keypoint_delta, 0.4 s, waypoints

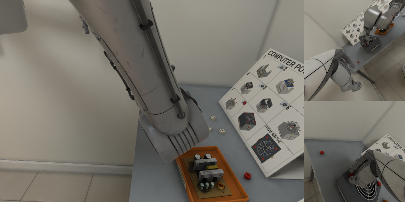R 51 324 667, 4 100 2, 86 -4 51, 9, tips 16 36 135, 26 62 136, 6 60 135, -11 45 64. L -226 166 832, 0 100 0, -100 0 9, 31, tips 13 -18 134, 16 -84 136, 7 -47 80, -11 -43 71. Base. Camera 438, 3 50 86, 100 -7 0

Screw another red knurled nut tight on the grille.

R504500497511501487476500525t500496499i500504499m500504500r500501500 L501500499504500500495500501t500500500i500500500m500500500r500500500 B500500500
